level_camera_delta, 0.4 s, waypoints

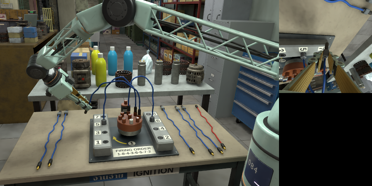R -272 509 1149, 50 73 46, -31 -35 88, 20. Base. Camera 655, 1 35 94, 100 -3 0

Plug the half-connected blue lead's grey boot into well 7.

R534479505485486470480 B500500500
